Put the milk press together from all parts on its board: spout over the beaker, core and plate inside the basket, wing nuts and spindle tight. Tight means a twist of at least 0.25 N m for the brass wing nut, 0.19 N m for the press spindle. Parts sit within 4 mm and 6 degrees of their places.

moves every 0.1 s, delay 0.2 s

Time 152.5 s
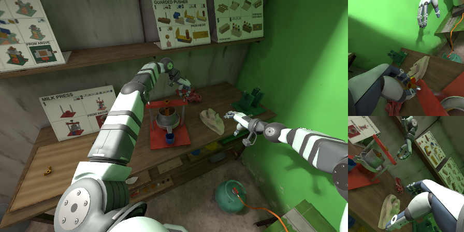C544 R572613357485591538465459584081t513490603i518589604m503590605r489590602e573543264 L516602406500600501402500478013t513476604i520450606m506450605r492465550e468556337 E537544

L500502496
L500506497
L501507497
L501506496
L500504496
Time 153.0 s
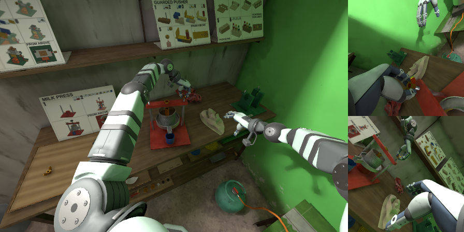C544 R572613357485591538465459584081t513490603i518589604m503590605r489590602e573543264 L516604407500600501402500478013t513476604i520450606m506450605r492465550e469557337 E537544

L500503496
L499502496
L499502496
hold
hold
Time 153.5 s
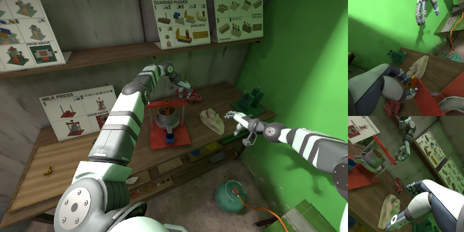C544 R572613357485591538465459584081t513490603i518589604m503590605r489590602e573543264 L516606407500600501402500478013t513476604i520450606m506450605r492465550e469558338 E537544

L500501497
hold
hold
L499498497
L500495497499500500500
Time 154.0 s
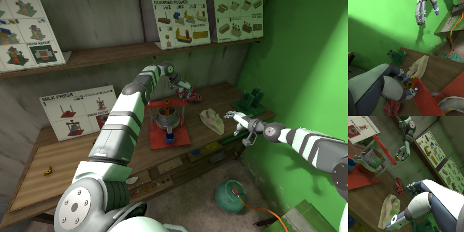C544 R572613357485591538465459584081t513490603i518589604m503590605r489590602e573543264 L516606407500600501402500478013t513476604i520450606m506450605r492465550e469558338 E537544

L501495499497500500500t501494499i500504499m499502499
L500496499494500500500t501495499e508526503
L498498498492500500500e512527502
L498499499493500500500t500495499m500501499
L499499497494500500500
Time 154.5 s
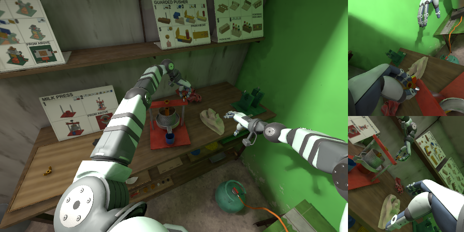C544 R572613357485591538465459584081t513490603i518589604m503590605r489590602e573543264 L516604407500600493402498478013t513476605i521450606m505450605r492465550e471565338 E537544

L500499493496500500500t500494499e518504498
L500499492498500500500e512502499
hold
L499500495t501495499m500502500r500500501
hold
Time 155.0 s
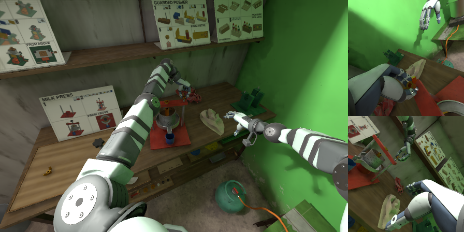C544 R572612357485591538465459584081t513490603i518589604m503590605r489590602e572543264 L516603407500599486402497479013t513476605i521450606m505450605r492465550e477567337 E537544

hold
hold
hold
hold
L500500495501500501500e495495501
L499502495501500502500e490488499
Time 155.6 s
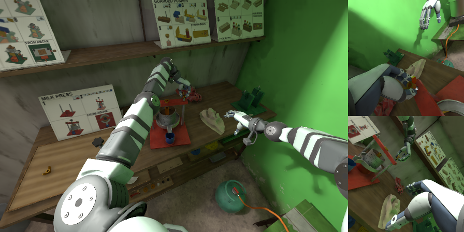C544 R572612357485591538465459584081t513490603i518589604m503590605r489590602e572543264 L516603407500599487402497479013t513476605i521450606m505450605r492465551e477566337 E537544

L499502494502500502500e490487501
L500502494e495492500
L500501495501500501500
L500500496
hold
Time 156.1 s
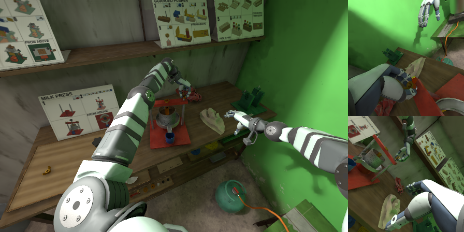C544 R572612357485591538465459584081t513490603i518589604m503590605r489590602e572542264 L516605407498599489402495479013t513476605i521450606m505450605r492465551e473560337 E537544

hold
hold
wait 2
L499499495
L499499494
hold
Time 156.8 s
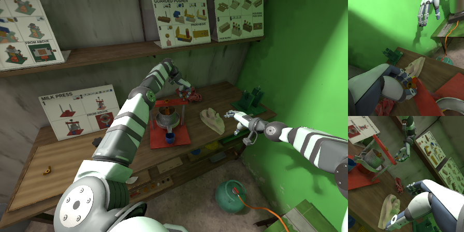C544 R572612357485591538465459584081t513490603i518589604m503590605r489590602e572542264 L516605407497599489402495479013t513476605i521450606m505450605r492465551e473561337 E537544

hold
hold
L499501495
L499503495501500499500
L499505495
